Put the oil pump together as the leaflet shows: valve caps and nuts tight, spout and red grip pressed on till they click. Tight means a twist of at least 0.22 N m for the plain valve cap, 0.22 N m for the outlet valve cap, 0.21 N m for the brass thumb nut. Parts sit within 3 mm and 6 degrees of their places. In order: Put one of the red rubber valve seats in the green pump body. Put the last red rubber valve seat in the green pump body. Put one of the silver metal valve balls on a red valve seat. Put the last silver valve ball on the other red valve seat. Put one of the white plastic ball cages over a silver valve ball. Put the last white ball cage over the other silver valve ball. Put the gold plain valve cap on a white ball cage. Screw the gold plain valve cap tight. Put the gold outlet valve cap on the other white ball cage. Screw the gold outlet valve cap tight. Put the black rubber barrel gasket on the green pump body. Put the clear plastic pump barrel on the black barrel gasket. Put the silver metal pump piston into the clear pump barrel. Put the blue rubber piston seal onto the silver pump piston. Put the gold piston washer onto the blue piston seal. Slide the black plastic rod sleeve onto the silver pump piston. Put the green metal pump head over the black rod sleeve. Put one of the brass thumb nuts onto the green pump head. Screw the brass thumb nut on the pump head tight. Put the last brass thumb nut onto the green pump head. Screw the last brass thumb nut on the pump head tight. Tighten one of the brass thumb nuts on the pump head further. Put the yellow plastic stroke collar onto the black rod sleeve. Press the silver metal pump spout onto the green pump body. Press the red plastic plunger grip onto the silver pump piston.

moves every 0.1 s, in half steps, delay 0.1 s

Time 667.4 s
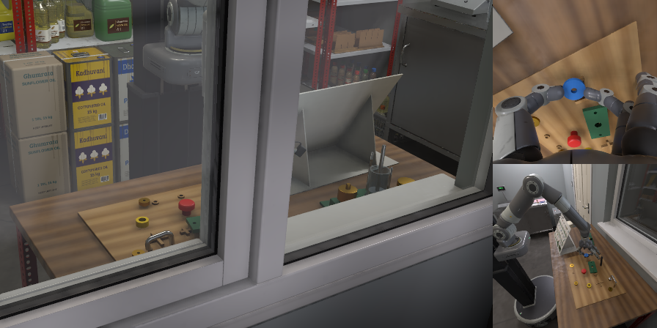C526 R517701612500600497506497400032t500470658i530610668m500525660r470610668e489559674

R542458507500510500500i500493504r500493504
R561456512500514500500i500494504r500494504
R575456514502516501500
R579456515502516501500
R577456515500516500500
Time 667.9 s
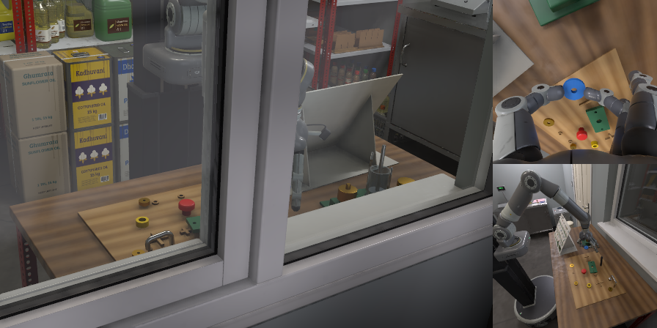C526 R534688615500600497492497400032t500470658i530601674m500525660r470601674e497554682

R578456513500518500500
R582454514500518500500
R584452515500518500500
R584452515500518500500
R583452517500518500500
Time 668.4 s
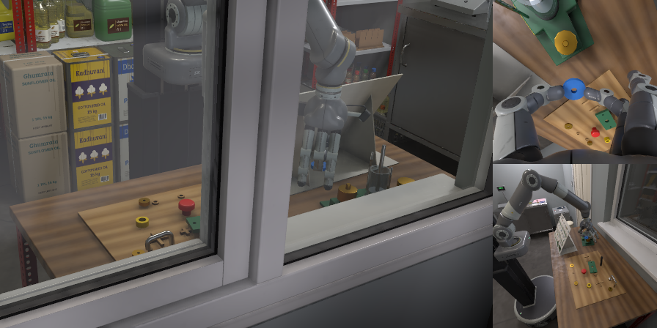C526 R556675619499600497475497403032t500470658i530601674m500525660r470601674e508553689

R581454516500516500500
R579456515500516500500
R575458514500516500500
R572460513500516500500
R564464510500514500500
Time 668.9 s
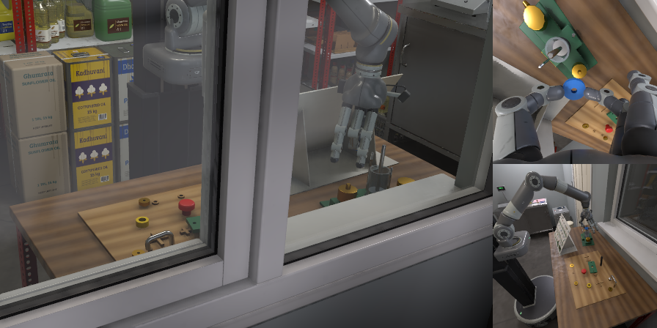C526 R578662624499600497459497409032t500470658i530601674m500525660r470601674e517557694

R554470509500512500500
R547480509500510500500
R544490508500508500500
R534504507501506498500
R516518503501504498500
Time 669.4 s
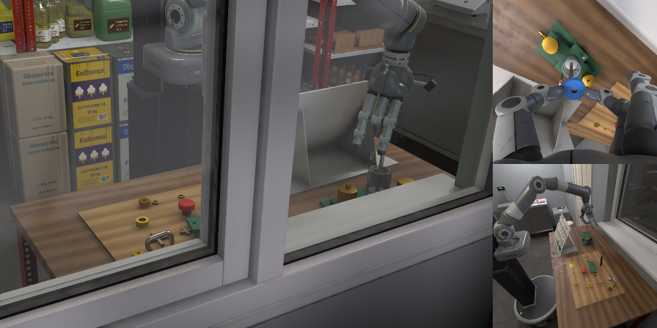C526 R591658626498600497451497413032t500470658i530601674m500525660r470601674e524563695

R502520501
hold
hold
hold
R499510497
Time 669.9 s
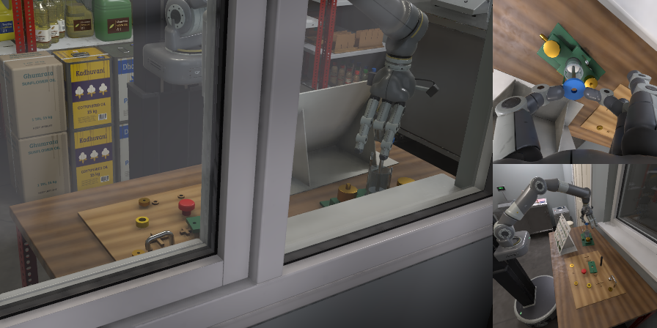C526 R591661626499600497450497413032t500470658i530601674m500525660r470601674e525563695

R501518498
R500518500
R499510502
R500504500
hold
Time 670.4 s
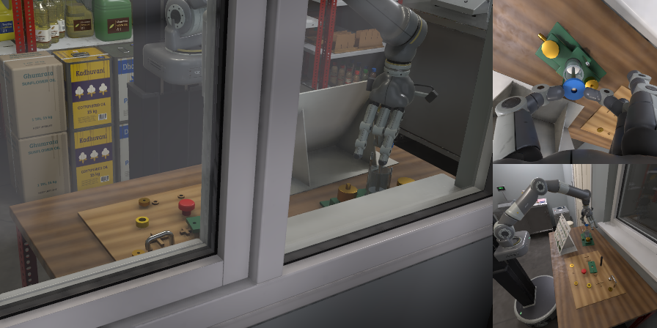C526 R591664626499600498450497413032t500470658i530601674m500525660r470601674e525565694

R499500497
hold
R497500501e493498496
hold
R499500502
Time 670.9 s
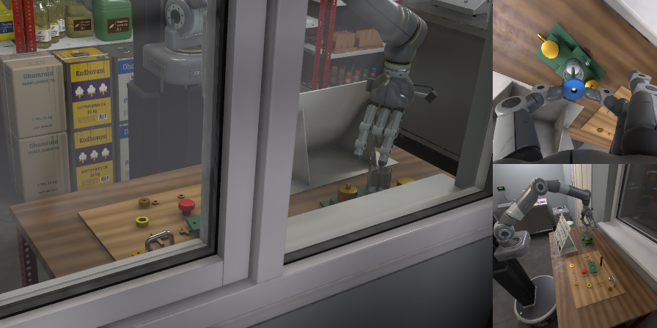C526 R591665626499600497450497413032t500470658i530601674m500525660r470601674e524564693

R503500503
R504504501
R501508498
R499506497
R498502499
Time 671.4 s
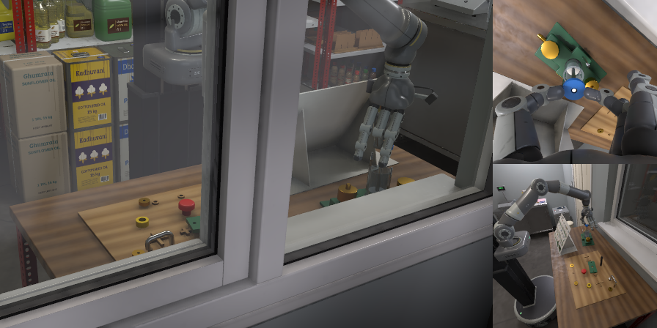C526 R591666626499600497450497413032t500470658i530601674m500525660r470601674e525565693

hold
hold
R500516500
R500536500
R500550500
R500550500
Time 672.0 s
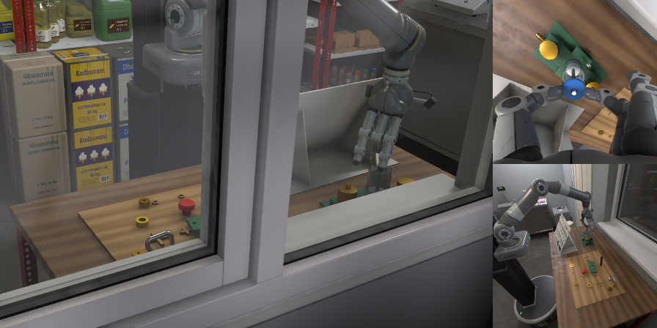C526 R591671626499600498450497413032t500470658i530601674m500525660r470601674e526568692

R500544500
R500534500
R499522502
R500512500
hold
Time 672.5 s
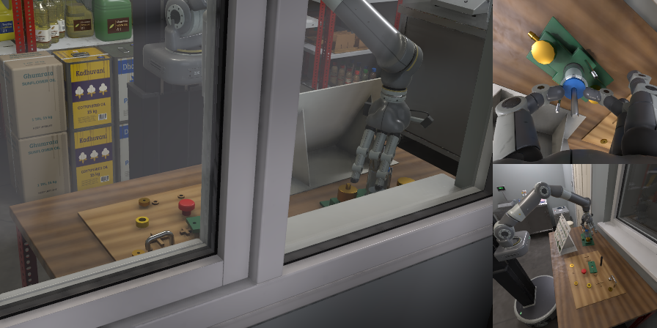C526 R591681626499600498450497413031t500470658i530601674m500525660r470601674e527571691

R501502498
hold
R498500499
R497500501
hold
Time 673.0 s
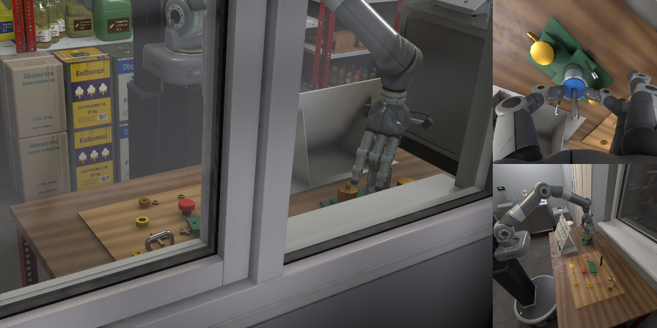C526 R591681626499600497450497413031t500470658i530601674m500525660r470601674e527571691

hold
R502500501
hold
R500500500
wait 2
Rt500502499m500497499
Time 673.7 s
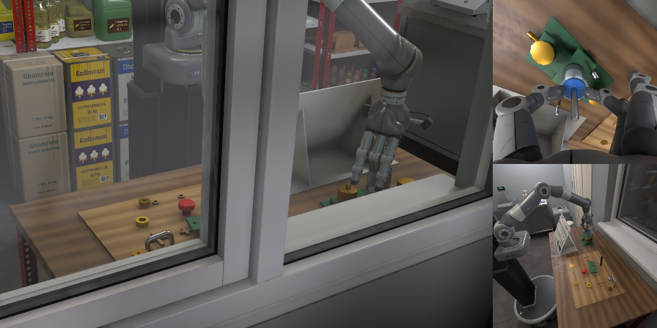C526 R591681626499600497450497413031t500470658i530601674m500525660r470601674e527571691

Rt500501500m500499500
Rt500498500m500502500
R498498499t500497500m500503500
R500486500500498500500t500495500m500505500
R500470500t500494500i500512493m500508500r500512493
R500456500500500500500i500516490r500516490
R500448500i500518487r500515490
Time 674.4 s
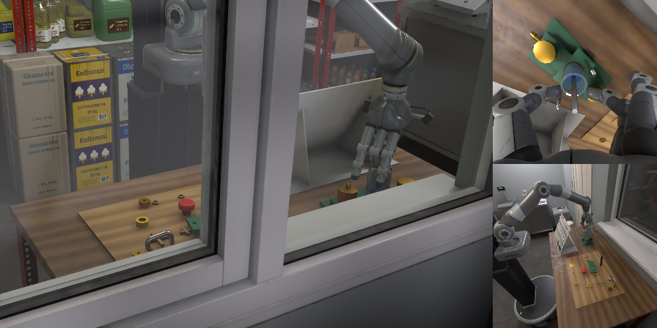C526 R591675626499600497451497413044t500465658i530610669m500532660r470610669e526568692

R500448500t500499500r500511491
R500450500i500509493r500509492
R500460500i500506495r500507494
R500470500r500505496
R500484500
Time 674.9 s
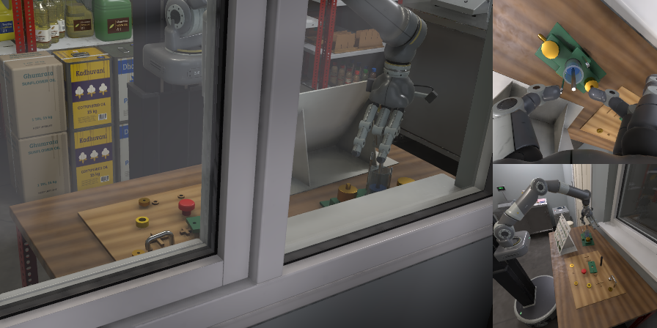C526 R591663626499600497451497413047t500464658i530624658m500534660r470624658e524564694

R500494500i500501499r500501499
hold
hold
R486492498500504500500
R472484495500508500500
R458484493500512500500
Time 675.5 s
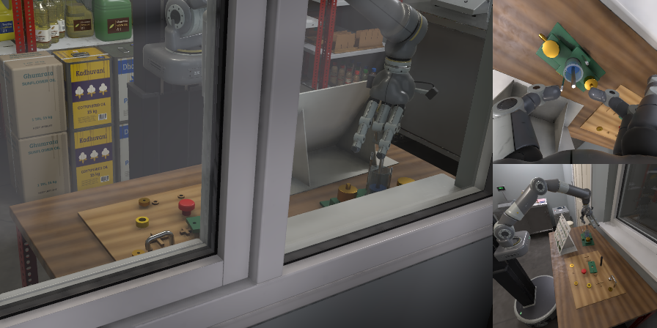C526 R589661626499600497449497414047t500464658i530624657m500534660r470624657e523562694

R449496490500514500500
R434512489500518500500
R423526490500520500500
R413532490500524500500
R406536490502526501500
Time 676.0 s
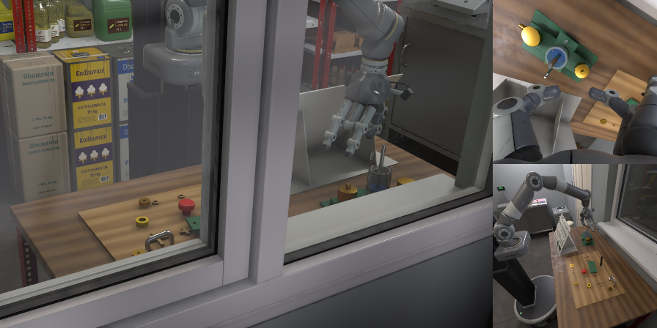C526 R572664623499600497436497424047t500464658i530625657m500534660r470624657e515554695

R406536492502526501500
R409536495499524502500
R410534500499524502500
R410534506500526500500
R405536507500528500500
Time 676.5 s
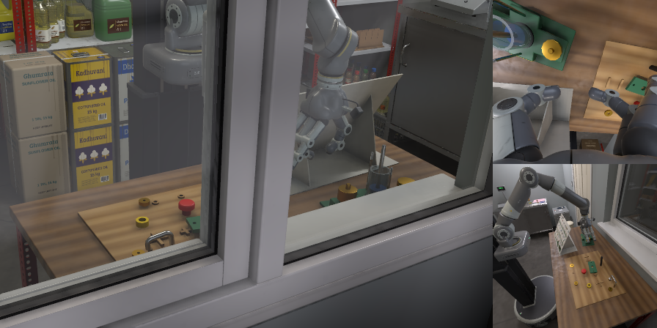C526 R547674622498600498419497442047t500464658i530625657m500534660r470625657e507549695

R402540510500528500500
R406538511499526502500
R407536514499524502500e471490491
R412534518500524500500
R413534522500526500500
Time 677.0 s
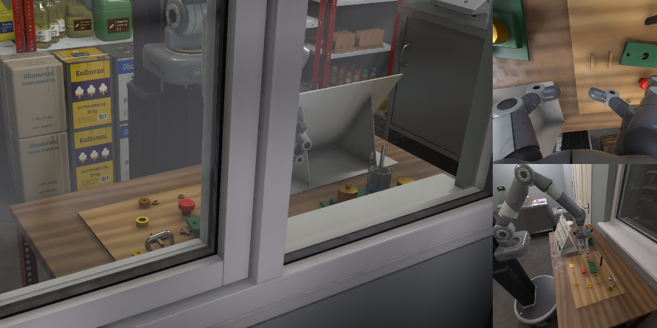C526 R520685624497600499407497464047t500464658i530625657m500534660r470625657e499546692

R413536526500526500500
R412536532500526500500
R412536532499524502500
R417532530499522502500
R433528524500520500500
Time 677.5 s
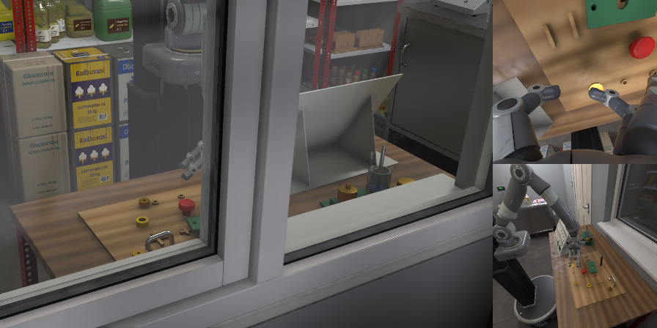C526 R496694632497600499401497487047t500464658i530625657m500534660r470625657e492545690

R445522520500516500500
R457516515502512501500
R472512510502508501500
R485506506499504502500
hold
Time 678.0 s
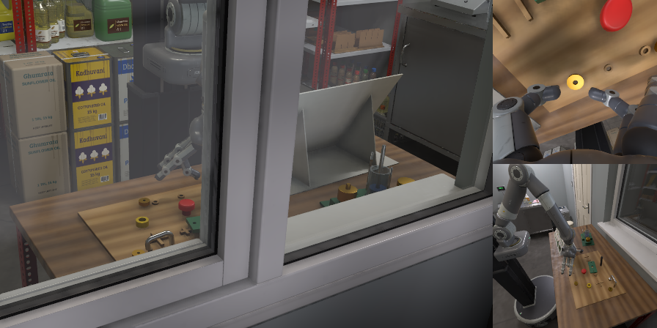C526 R484699636497600500400497500047t500464658i530625657m500534660r470625657e489546687

R502500501500500500500
hold
hold
R500512500
R500524500
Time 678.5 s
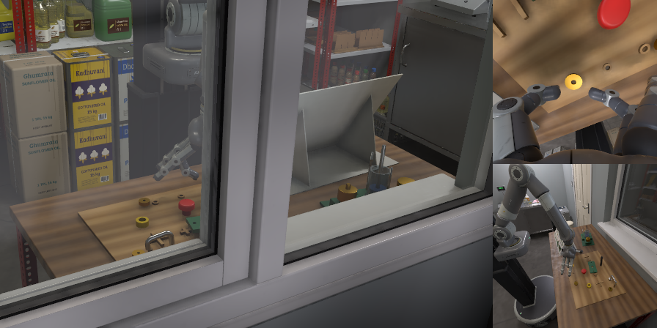C526 R484700636497600500400497500047t500464658i530625657m500534660r470625657e489546687

R500530500
R499528502
R499524502
R500518500
R500510500
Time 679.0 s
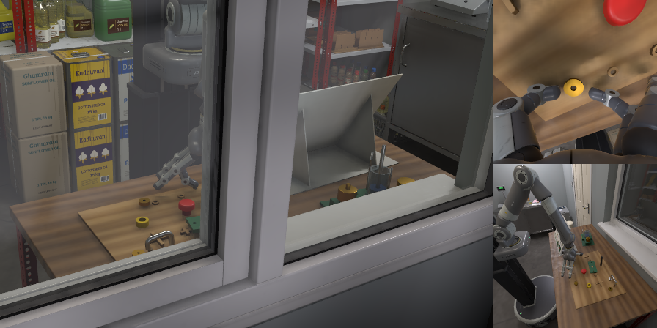C526 R484707636497600500400497500047t500464658i530625657m500534660r470625657e489551682

hold
hold
R500500500
Rt500503500m500496500
Rt500504500m500495500
Rm500495500
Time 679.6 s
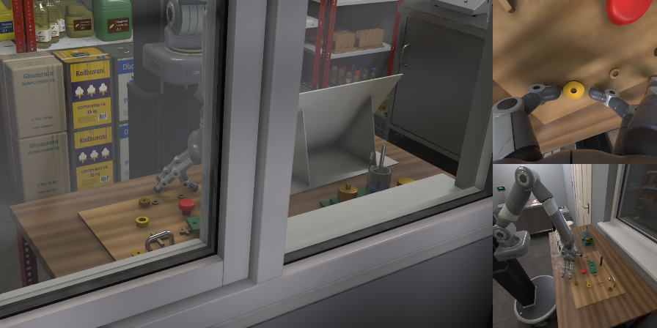C526 R484708636497600500400497500046t500464658i530625657m500533660r470625657e489551681

Rt500506500m500495500
Rt500506500m500495500
Rm500495500
Rt500504500m500495500
Rm500495500
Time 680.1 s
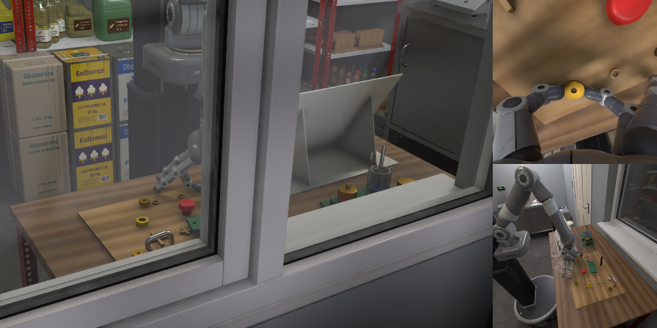C526 R484708636497600500400497500030t500471658i530625657m500525660r470625657e489551681

Rt500498500m500499500
Rt500500498i500498502m500497498r500498502
R500500500t500501498i500493506m500495497r500493506
R500492500r500493506
R500482500t500504499i500492506m500495498r500492506
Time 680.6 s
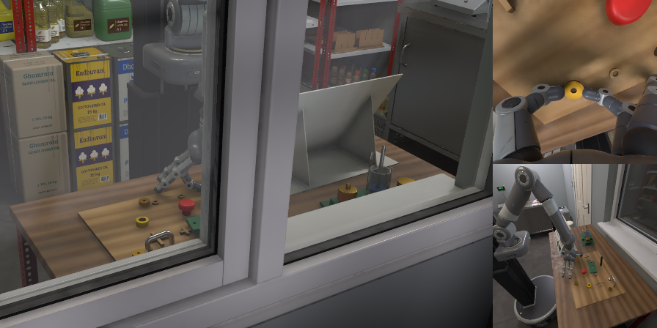C526 R484707636497600500400497500029t500471658i530620661m500523660r470620661e489551682

R500478500i500492506r500492506
R504476499i500492506r500492506
R516468495i500492505r500492505
R531462489i500492505r500492505
R552464481i500493504r500492505
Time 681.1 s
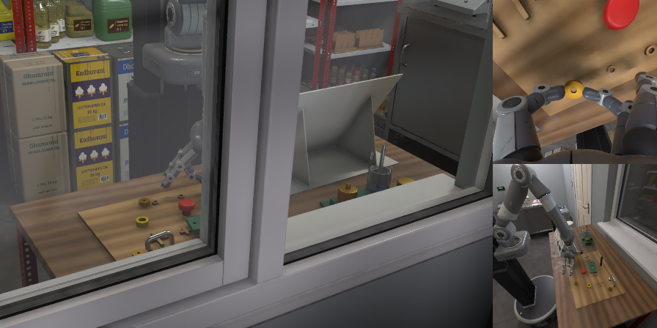C526 R486700636497600500400497500029t500471658i530609669m500523660r470609669e490547686

R570464472i500493504r500492504
R584462469
R591460467500502500500
R590460469e531506514
R587460472e528506511
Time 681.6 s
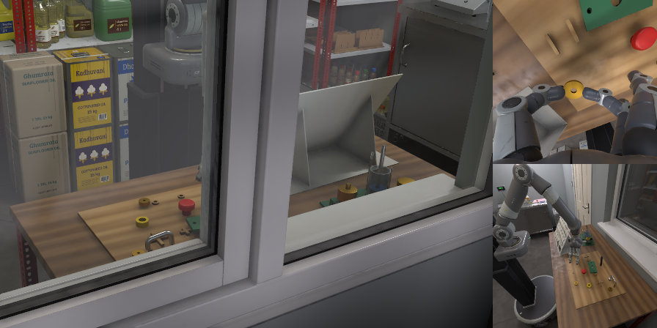C526 R510689627497600500400497501029t500471658i530601673m500523660r470600673e501547693

R583462477e528506511
R586462482500500500500
R589462485
R594460489
R594458489
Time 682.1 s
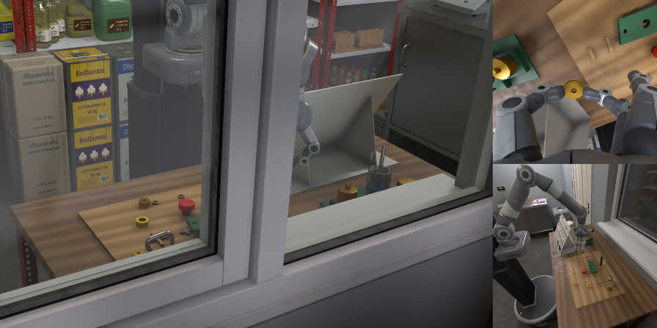C526 R535678623497600500400497501029t500471658i530601673m500523660r470600673e510549697

R594458491500502500500
R589460491
R588462495
R584464500
R581466503
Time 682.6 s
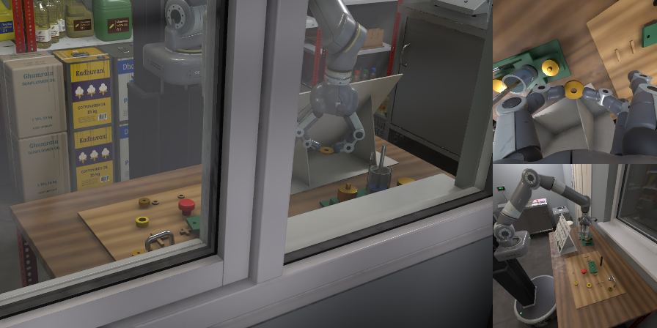C526 R559667621496600500400496502029t500471658i530601673m500523660r470600673e518554699

R572470505501500498500
R561474505
R553476507
R553478507
R554482509
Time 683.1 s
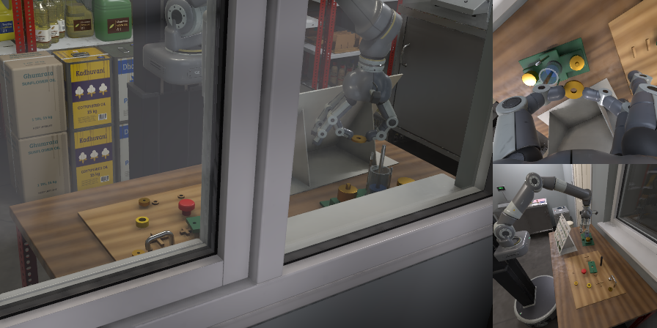C526 R577659623497600500400497502029t500471658i530601673m500523660r470600673e524559699

R556488510
R555494512
R551504512500502500500
R534514507
R514522502
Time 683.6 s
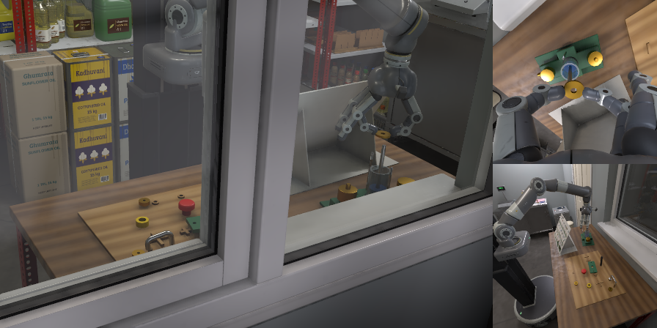C526 R590659626496600500400496503029t500471658i530601673m500523660r470600673e530565699

R502516501
R500504500
hold
hold
R500508500
R500518500
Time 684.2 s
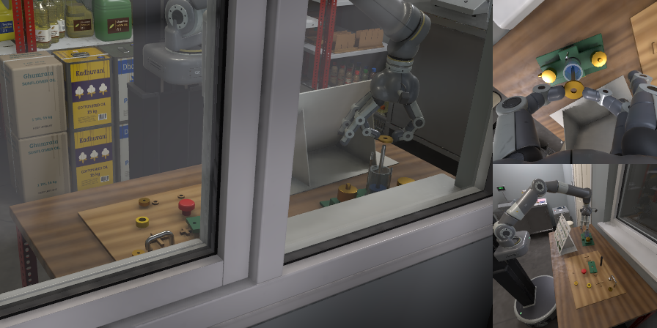C526 R590662626497600500400497503029t500471658i530601673m500523660r470600673e531567699

R500518500
R499512497
hold
hold
hold
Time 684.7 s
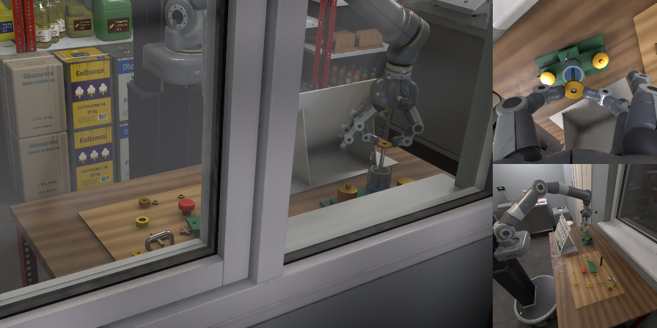C526 R590665626497600500400497503029t500471658i530601673m500523660r470600673e532568698

R497500501
R499500502
R501500503
R504500501
R503502499
R499504497
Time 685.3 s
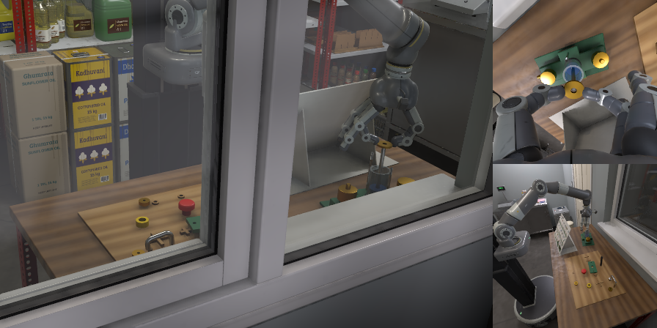C526 R591665626497600500400497503029t500471658i530601673m500523660r470600673e532569699

R496508499
hold
hold
hold
R500514500
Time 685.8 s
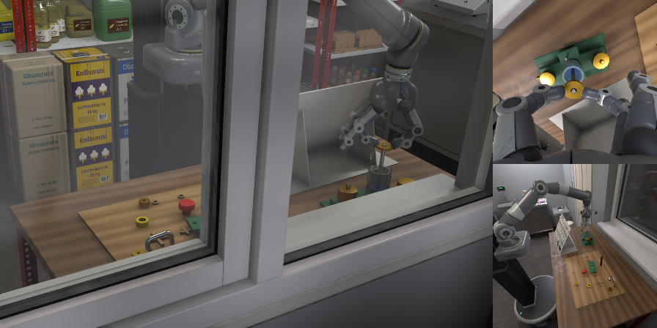C526 R590666626497600500400497503029t500471658i530601673m500523660r470600673e532569698

R500528500
R500538500
R500538500
R498538499
R500536500
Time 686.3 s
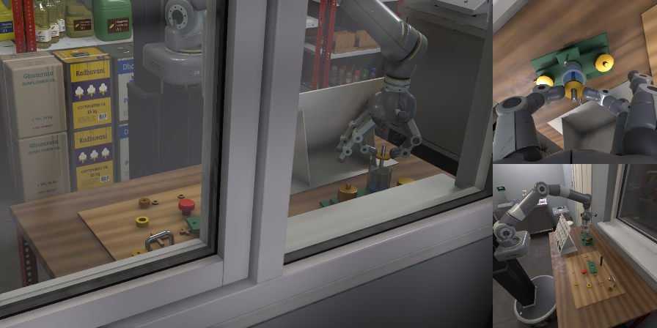C526 R590675626496600501400496503029t500471658i530601673m500523660r470600673e534573697

R500530500
R500520500
R498510499
hold
hold
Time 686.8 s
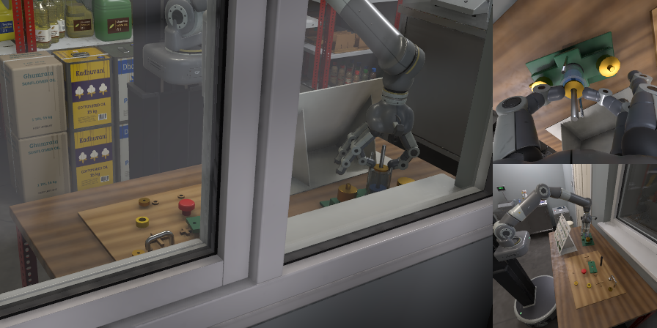C526 R590681626496600500400496503029t500471658i530601673m500523660r470600673e534575696

hold
Rt500503498i500499500m500496499
R500500500t500501500m500499500
Rt500499500i500501500m500501500
R500496500t500497500i500501500m500502500
